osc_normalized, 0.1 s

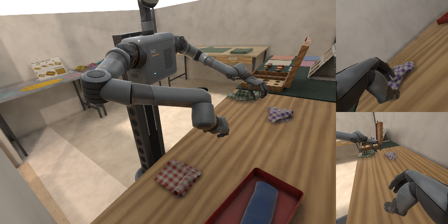R 487 -145 944, -51 33 -80, 64 76 -10, 36, tips 17 20 123, 26 73 124, 6 73 124, -15 73 121. L 555 401 895, 32 -9 -94, -92 21 -33, 35, tips 17 -21 124, 26 -72 124, 6 -73 125, -15 -73 121. Base. Camera 749 -716 1379, -58 66 -47, 78 61 -11

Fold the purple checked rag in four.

[0.025, 0.043, 0.019, 0.058, 0.045, -0.067, 0.24, 0.000, 0.000, 0.000, 0.000, 0.000, 0.000, 0.000, 0.000, 0.000, 0.000, 0.000, 0.000, 0.016, 0.020, -0.003, -0.006, -0.023, 0.004, 0.26, 0.000, 0.000, 0.000, 0.000, 0.000, 0.000, 0.000, 0.000, 0.000, 0.000, 0.000, 0.000, 0.000, 0.000, 0.000]
